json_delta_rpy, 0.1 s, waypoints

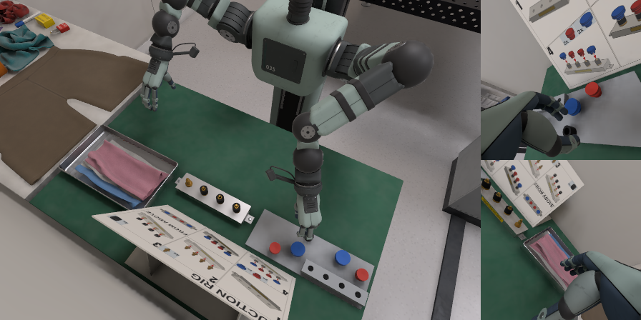R 430 -247 176, -1 0 -100, 100 1 -1, 81, tips 12 -11 103, 18 88 105, 4 90 105, -11 90 102. L 541 271 73, 0 -1 -100, -77 -63 0, 34, tips 12 -16 104, 20 -62 105, 5 -63 105, -9 -34 55. Base. Camera 832 267 802, -45 -27 -85, -51 86 -1

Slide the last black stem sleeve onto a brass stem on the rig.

{"right": {"position": {"x": -0.1, "y": -0.6, "z": -0.2}, "rotation": {"roll": 0.5, "pitch": -0.3, "yaw": 0.0}, "thumb": {"thumb_x": 0.1, "thumb_y": -0.1, "thumb_z": 0.0}, "index": {"index_x": 0.1, "index_y": 1.3, "index_z": -0.8}, "middle": {"middle_x": -0.7, "middle_y": -1.0, "middle_z": 0.6}, "ring": {"ring_x": 0.1, "ring_y": -0.1, "ring_z": 0.0}}, "left": {"position": {"x": -1.9, "y": 23.4, "z": -9.6}, "rotation": {"roll": 0.0, "pitch": 0.1, "yaw": 2.0}, "thumb": {"thumb_x": 0.1, "thumb_y": 0.1, "thumb_z": 0.0}, "index": {"index_x": 0.0, "index_y": -0.1, "index_z": 0.0}, "middle": {"middle_x": -0.5, "middle_y": -0.4, "middle_z": 0.0}, "ring": {"ring_x": 0.0, "ring_y": 0.1, "ring_z": -0.1}}, "base": {"forward": -0.1, "left": -0.3, "turn_left": 0.0}}
